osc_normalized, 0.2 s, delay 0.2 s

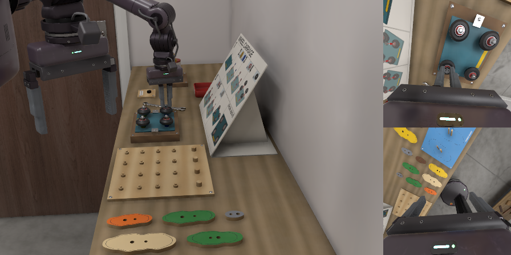R 373 -261 312, 0 0 -100, -74 -68 0, 110. L 433 469 66, 0 0 -100, -95 -30 0, 12. Base. Camera 589 -914 571, -5 92 -39, 100 4 -2

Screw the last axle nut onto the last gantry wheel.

[0.000, 0.000, 0.000, 0.000, 0.000, 0.000, -1.00, 0.000, 0.000, 0.000, 0.000, 0.000, 0.000, 0.51, 0.000, 0.000, 0.000]
